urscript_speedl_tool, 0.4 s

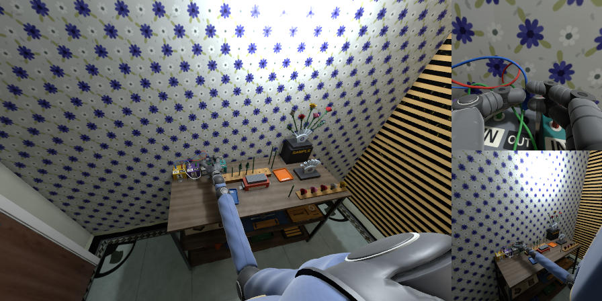R -128 773 877, -32 7 94, 95 0 32, 1, tips 0 -13 159, 15 8 161, -15 12 160. Base. Head -20 38. Camera 900, 0 62 78, 100 0 0

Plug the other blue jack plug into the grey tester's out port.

speedl(in_tool([-0.018, -0.005, 0.001, 0.02, 0.11, -0.08]), a=5)
rq_move(255)
set_thumb([0.000, 0.000, 0.000])
set_index([0.000, 0.000, 0.000])
set_middle([0.000, 0.000, 0.000])
set_base([0.000, 0.000, 0.000])
set_head([0.00, 0.00])
